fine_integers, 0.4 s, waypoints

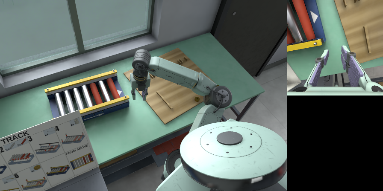R 622 -140 117, 0 1 -100, -50 -86 -1, 37. Base. Camera 132 344 1083, 40 -42 -81, -67 -74 5
62161,-13962,11673,-30265,8173,10,3656,0,0,0

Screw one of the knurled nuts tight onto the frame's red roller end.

59297,-18552,11391,-31330,1077,4,3657,-7,1,0
